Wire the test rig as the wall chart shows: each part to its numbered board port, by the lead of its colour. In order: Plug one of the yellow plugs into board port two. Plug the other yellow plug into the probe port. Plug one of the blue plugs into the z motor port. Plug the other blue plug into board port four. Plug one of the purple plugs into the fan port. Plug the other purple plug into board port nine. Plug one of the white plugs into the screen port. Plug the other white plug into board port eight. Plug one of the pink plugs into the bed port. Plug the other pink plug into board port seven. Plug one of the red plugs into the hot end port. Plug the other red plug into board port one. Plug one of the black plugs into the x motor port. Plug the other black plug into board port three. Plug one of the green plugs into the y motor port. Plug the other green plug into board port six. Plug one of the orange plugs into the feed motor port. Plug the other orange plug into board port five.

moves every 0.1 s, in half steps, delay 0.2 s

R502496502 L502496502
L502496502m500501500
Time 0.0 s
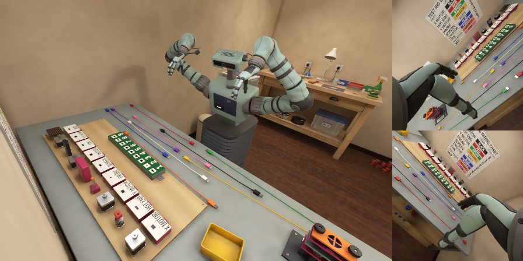C530 R477564523500600500436500423081t513490603i518589604m503590605e458554599 L552554429500600500564500577081t513510603i518411604m503410605e625557438

Li498500500m500516499
R502498502 Li497500500m500537488
Li496500500m501547468
Li497500500m502535463
hold
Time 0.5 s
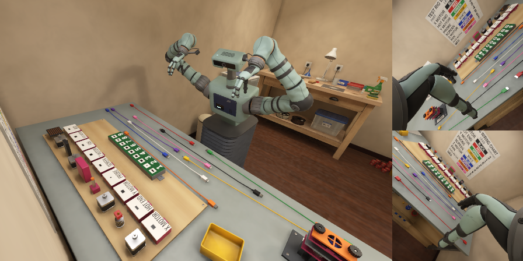C530 R477564523500600500436500424081t513490603i518589604m503590605e458554599 L552554429500600500564500577068t513510603i515411604m504448592e625557438

hold
Lm500501494
Lm500500496
Rm500499500 Lm500500497
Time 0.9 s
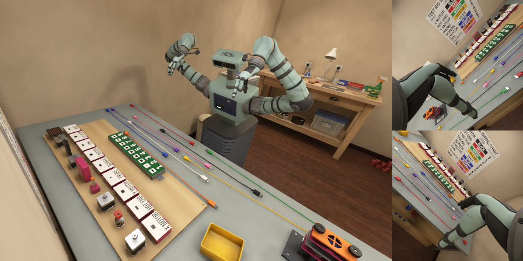C530 R477564523500600500436500424081t513490603i518589604m503590605e458554599 L552554429500600500564500577060t513511603i513412604m505464566e625557438

Ri498500500m500484499
Ri496500500m500463488
Ri496500500m501453468
Ri497500500m502465463
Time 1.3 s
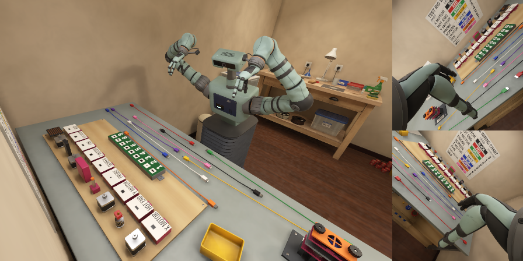C530 R477564523500600500436500424078t513490603i516589604m503571603e458554599 L552554429500600500564500577061t513511603i513412604m505464563e625557438

hold
hold
Rm500499494
Rm500500496
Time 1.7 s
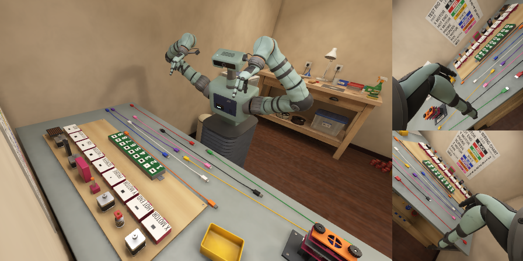C530 R477564523500600500436500424060t513490603i513589604m505536566e458554599 L552554429500600500564500577061t513511603i513412604m505464563e625557438

Rm500500497 B500503500
B501510500
B502520500
B502529500
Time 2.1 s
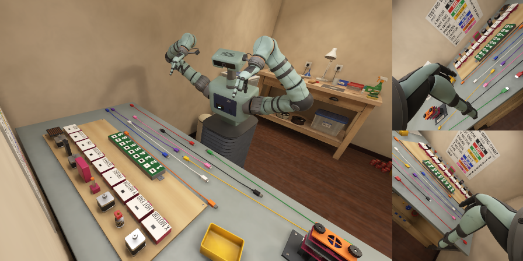C530 R477565523500600500436500424061t513489603i513589604m505536563e459554598 L553554428501600500564500577061t513511603i513412604m505464563e626557437

B503538500
B503547500
B504554499
B504558499
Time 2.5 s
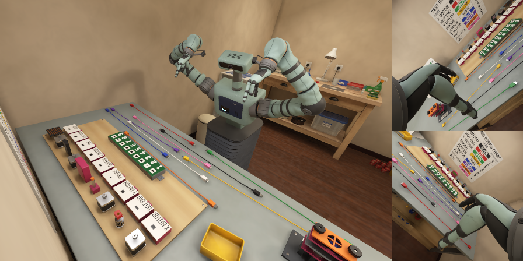C530 R489564511500600500436500423061t513489603i513589604m505536563e471554586 L565554416500600500564500577061t513511603i513412604m505464563e638557425

B505562500
B505566500
B505567500
B505566500
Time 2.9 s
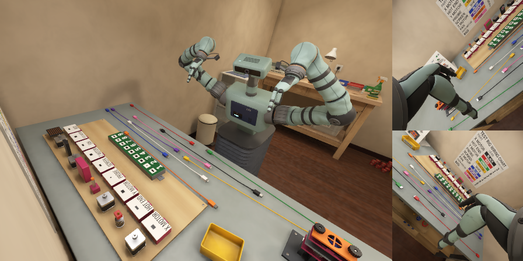C530 R509564492500600500435500424061t513489603i513589604m505536563e491554567 L585554397500600500564500576061t513511603i513412604m505464563e657557406

B505564500
B504561499
B504556499
B504550500
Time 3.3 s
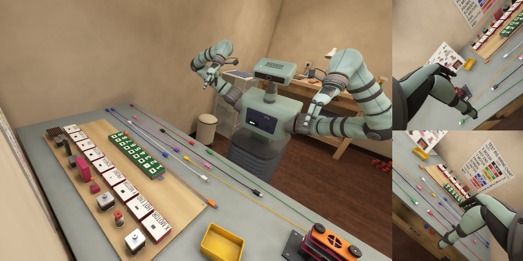C530 R530564471500600500435500424061t513489603i513589604m505536563e512554547 L606554376500600500565500576061t513511603i513412604m505464563e678557386

B503543500
B502534500
B502525500
B502516500
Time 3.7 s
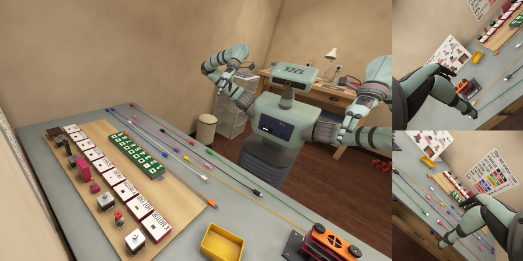C530 R544564457500600501435500424061t513489603i513589604m505536563e526554534 L620554362500600501565500576061t513511603i513412604m505464563e691557372

hold
hold
hold
hold
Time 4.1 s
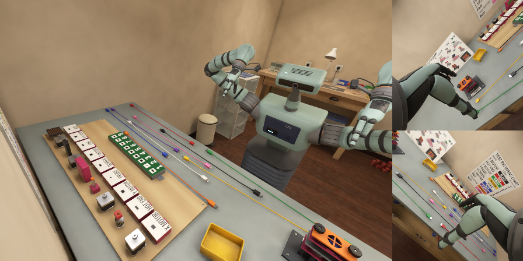C530 R547564455500600500435500424061t513489603i513589604m505536563e528554531 L622554360500600500565500576061t513511603i513412604m505464563e694557369

hold
hold
hold
hold
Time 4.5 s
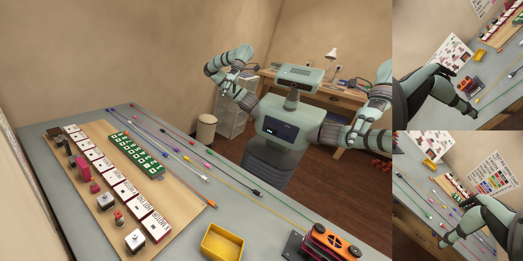C530 R547564455500600500435500424061t513489603i513589604m505536563e528554531 L622554360500600500565500576061t513511603i513412604m505464563e694557369

hold
R500502502 L500502502e504496504
R500508500e489518487 L500510500e513494511
R502510500e487524483 L502510500e511498511
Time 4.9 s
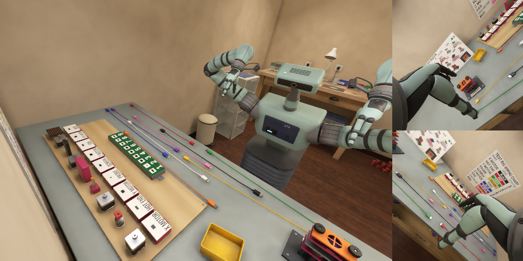C530 R546565455500600500435500424061t513489603i513589604m505536563e528554531 L622555360500600500565500576061t513511603i513412604m505464563e695556370

R504504502e493514487 L504502502e507496509
R504496504
hold
hold
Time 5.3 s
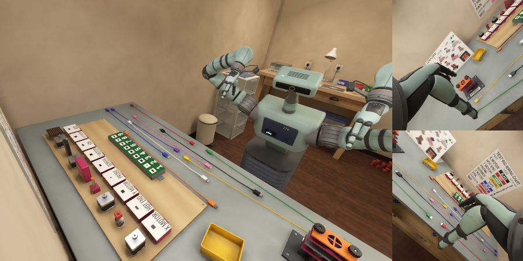C530 R546566455500600500435500424061t513489603i513589604m505536563e527558529 L622556360500600500565500576061t513511603i513412604m505464563e697555372

hold
R500498500
R500498498
R498496496498498502500 L502496502
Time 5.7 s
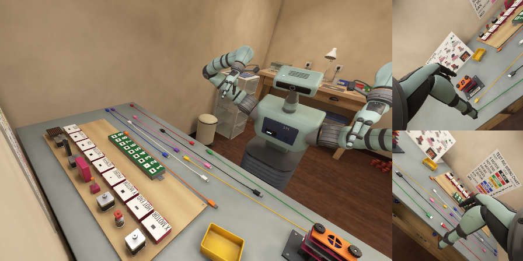C530 R546566455500600500435500424061t513489603i513589604m505536563e527557529 L622556360500600500565500576061t513511603i513412604m505464563e697555372

R495496490496498504500
R491498481496498504500
R486498473494496506500e499498492
R482496465491492509500e501496492
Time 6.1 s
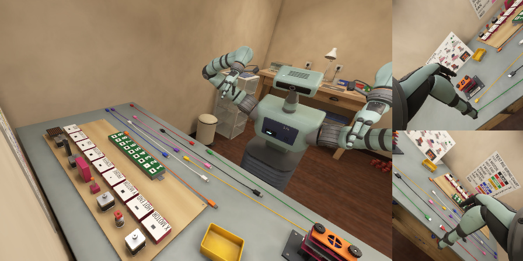C530 R545566452498600498436498423061t513489603i513589604m505536563e526558527 L622556360500600500565500576061t513511603i513412604m505464563e697555372

R477494458489490515500e499498488
R471494450487488519500e497500486
R468492444486486523500e495498484
R462490439486484529500e495498482
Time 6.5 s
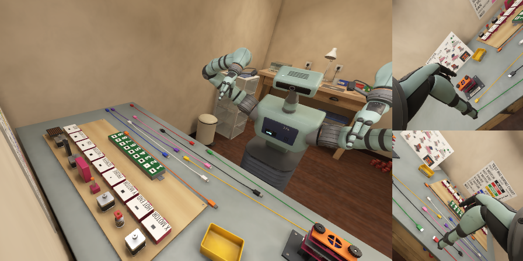C530 R539566442489599490443485419061t513489603i513589604m505536563e526557526 L622556360500600500565500576061t513511603i513412604m505464563e697556372

R456486433485480537500e495500482
R455484429485476545500e495502482
R453480429486472553500e495500482
R455476427490468563500e495500480
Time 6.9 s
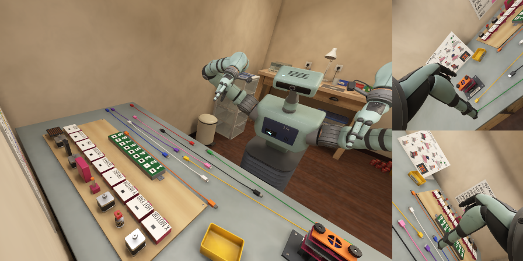C530 R528563424462589475467462414061t513489603i513589604m505536563e525556522 L622556360500600500565500576061t513511603i513412604m505464563e697556372

R459476427493466574500e495500478
R467476428496462584500e493504478
R479478430502458592500e495502478
R492488433507456601500e496502476
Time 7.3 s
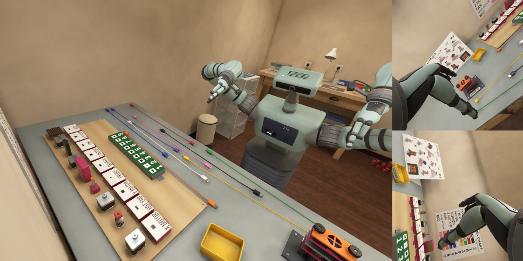C530 R519558409432561459510452413061t513489603i513589604m505536563e525556517 L622556360500600500565500576061t513511603i513412604m505464563e697555372

R506500436513454609500e494506474
R516514443518454615500e496504476
R509520460520460622500e495506482
R495520480522470626500e495508492
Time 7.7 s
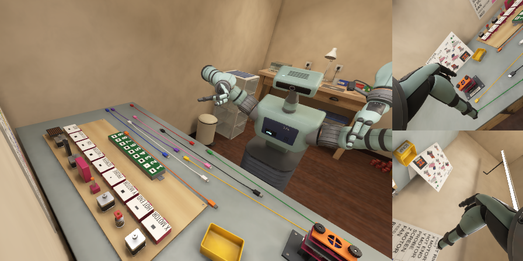C530 R519556394424503435564492424061t513489603i513589604m505536563e524556512 L622556360500600500565500576061t513511603i513412604m505464563e697555372

R489528489524476628500e497506492
R497540490525476632500e497504488
R513550487527472632500e499500482
R539564485533462637500
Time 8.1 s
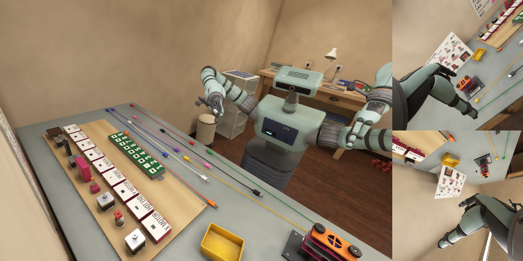C530 R519562389464456418549566443061t513489603i513589604m505536563e524557511 L622556360500600500565500576061t513511603i513412604m505464563e697555372

R571586483542446645500
R587602490552432648500e513478451
R572612507555424644500e520472445
R542610525555422636500e520478445
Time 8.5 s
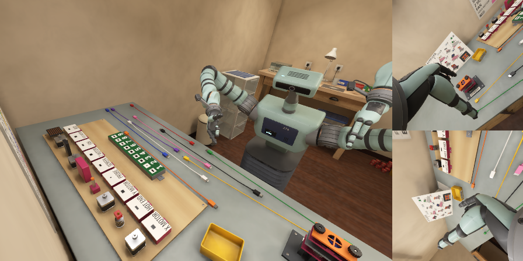C530 R535582385541485410471591472061t513489603i513589604m505536563e526553504 L622556360500600500565500576061t513511603i513412604m505464563e697555372

R509602539558424626500e519482449
R479584547558430616500e521482451
R459562549559436606500e523482455
R447538551562440596500e525484458
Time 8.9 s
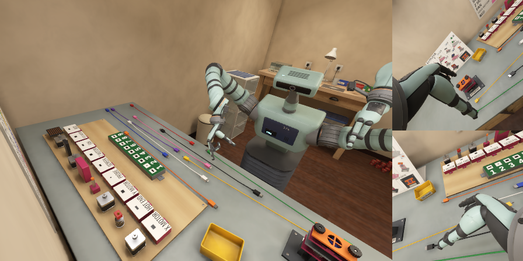C530 R538608394555570455417543465061t513489603i513589604m505536563e531548495 L622556360500600500565500576061t513511603i513412604m505464563e698555372

R441514548560448586500e525486458
R439496542557458578500e524486464
R441480536551464570500e522488467
R450472531548472559500e520492469
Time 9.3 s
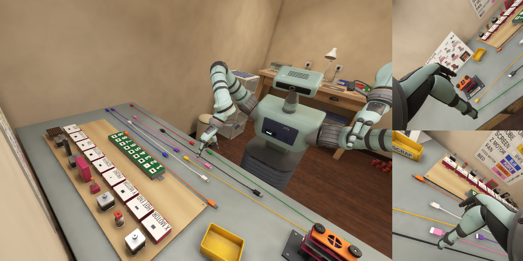C530 R523614406501600508420506441061t513489603i513589604m505536563e536544488 L622556360500600500565500576061t513511603i513412604m505464563e697555372

R458466527545478551500e520492471
R464464522537484543500e516494477
R471466516530490536500e513496479
R477472514524492528500e509500483
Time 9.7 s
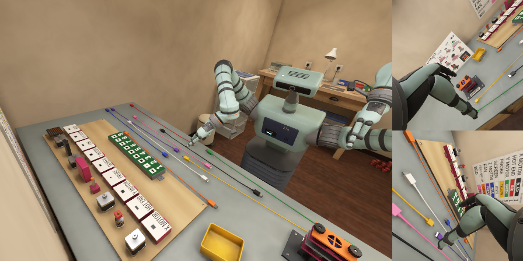C530 R511607412459584535431497427061t513489603i513589604m505536563e540542484 L622556360500600500565500576061t513511603i513412604m505464563e698555372

R485478511517496519500e505502486
R491486507509498511500
R498492504506498504500
R500496504502500502500
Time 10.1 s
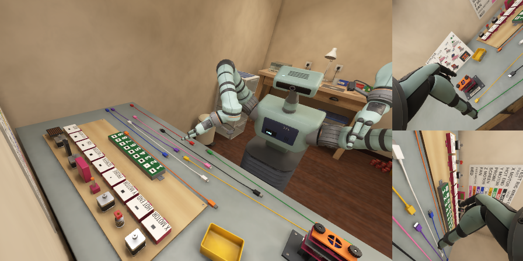C530 R507602414445571544435497424061t513489603i513589604m505536563e542541482 L622556360500600500565500576061t513511603i513412604m505464563e698555372

hold
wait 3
R502496502
R502494504
hold
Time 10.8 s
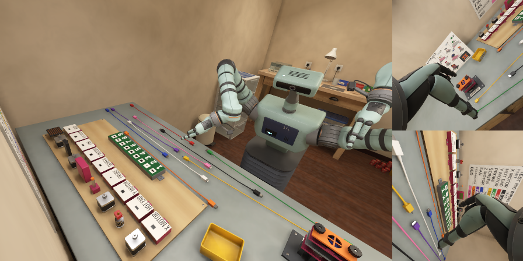C530 R507602414445571544435497424061t513489603i513589604m505536563e543541482 L622556360500600500565500576061t513511603i513412604m505464563e698555372

hold
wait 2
L498496500496502500500
L494496496492504499500
L493496489488508499500e498500500
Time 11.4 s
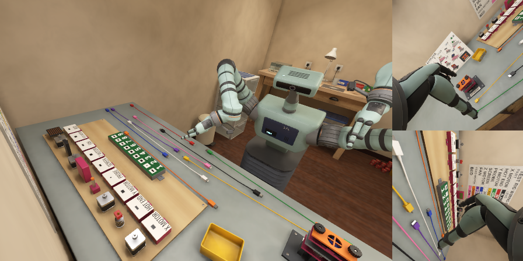C530 R507602415445571544435497424061t513489603i513589604m505536563e543540482 L622556360500600499565501576061t513511603i513412604m505464563e697555372

L489496485482512501500
L487494481476514500500e498504498
L484492475470516498500e500500500
L482488469464520496500e498502498
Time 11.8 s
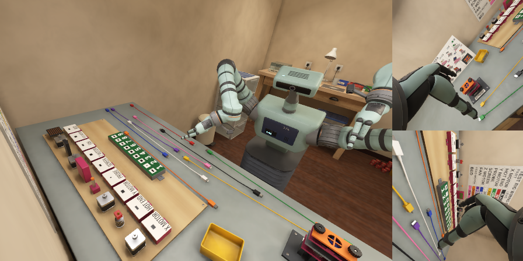C530 R507602415445571544435497424061t513489603i513589604m505536563e543541482 L619556355500599486571510570060t513511603i513412604m505464563e698556372

L480484465456524495500e498504496
L477482460448526493500e500504498
L475474456439528488500e500504498
L475466456431532483500e500504498
